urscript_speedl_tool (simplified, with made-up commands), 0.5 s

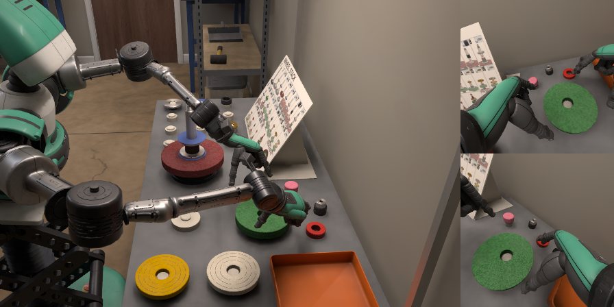R 126 712 826, -14 94 31, 91 0 41, 96, tips 15 -12 123, 24 105 124, 6 106 125, -10 40 66, -21 39 60. L 60 683 963, 12 94 -32, -92 -1 -38, 71, tips 16 12 123, 16 -104 124, 6 -43 75, -10 -40 66, -21 -39 59. Base. Camera 1574, 0 53 85, 100 0 0

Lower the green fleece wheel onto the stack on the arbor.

right: speedl(in_tool([0.000, 0.000, 0.000, 0.00, 0.00, 0.00]), a=5)
right: rq_move(0)
right: set_thumb([0.000, 0.000, 0.000])
right: set_index([0.000, 0.000, 0.000])
right: set_middle([0.000, 0.000, 0.000])
right: set_ring([0.000, 0.000, 0.000])
right: set_little([0.000, 0.000, 0.000])
left: speedl(in_tool([0.004, -0.005, 0.050, 0.02, 0.00, -0.03]), a=5)
left: rq_move(66)
left: set_thumb([0.000, 0.000, 0.000])
left: set_index([0.000, 0.000, 0.000])
left: set_middle([0.000, 0.000, 0.000])
left: set_ring([0.000, 0.000, 0.000])
left: set_little([0.000, 0.000, 0.000])
set_base([0.000, 0.000, 0.000])
